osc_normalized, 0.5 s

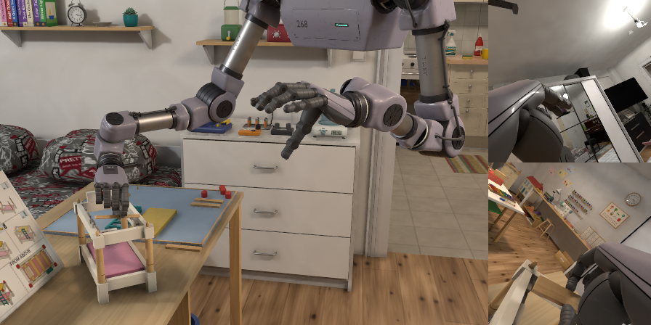R 531 -232 186, 25 31 -92, 35 86 38, 7, tips 16 30 108, 22 60 109, 5 44 64, -12 42 57, -28 39 52. L 476 232 478, 80 -27 -54, -56 -1 -83, 96, tips 15 12 123, 26 -105 124, 5 -106 125, -16 -106 122, -40 -102 103. Base. Camera 1105 856 679, -64 -71 -28, -74 67 0

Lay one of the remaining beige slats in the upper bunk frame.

[-0.014, 0.010, -0.085, -0.021, 0.003, 0.023, 1.00, 0.000, 0.000, 0.000, 0.000, 0.000, 0.000, 0.000, 0.000, 0.000, 0.000, 0.000, 0.000, 0.000, 0.000, 0.000, 0.000, 0.000, 0.000, 0.000, 0.000, 0.000, -1.00, 0.000, 0.000, 0.000, 0.000, 0.000, 0.000, 0.000, 0.000, 0.000, 0.000, 0.000, 0.000, 0.000, 0.000, 0.000, 0.000, 0.000, 0.000]
